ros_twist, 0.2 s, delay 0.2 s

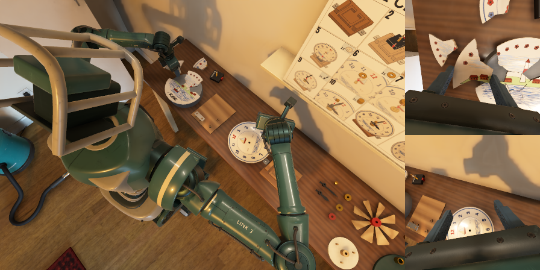R 413 -346 205, 61 17 -77, 27 -96 0, 83. L 483 180 86, 17 9 -98, -41 -90 -15, 72. Base. Camera 15 -349 906, 28 25 -93, 54 -84 -6

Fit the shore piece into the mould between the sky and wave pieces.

right_twist: {linear: {x: 0.000, y: 0.000, z: 0.000}, angular: {x: 0.00, y: 0.00, z: 0.00}}
right_gripper: {position: 0.083}
left_twist: {linear: {x: -0.033, y: -0.059, z: -0.053}, angular: {x: -0.04, y: 0.02, z: 0.00}}
left_gripper: {position: 0.067}
cmd_vel: {linear: {x: 0.000, y: 0.000}, angular: {z: 0.00}}
